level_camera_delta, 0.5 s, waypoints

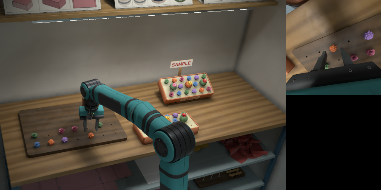R -143 1116 1407, 1 100 0, -97 0 -23, 43. Base. Camera 1190, 5 54 84, 100 -10 0

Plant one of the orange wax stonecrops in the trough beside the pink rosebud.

R501527502500500501500 B500500500
